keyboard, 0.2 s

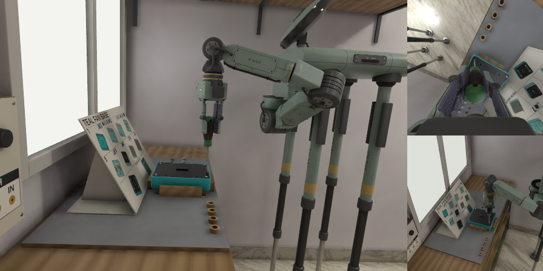R 29 139 880, 0 100 -2, -86 -1 -51, 31. Base. Camera 1144, 1 19 98, 100 -6 0

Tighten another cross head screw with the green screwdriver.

> d1 q26 x8
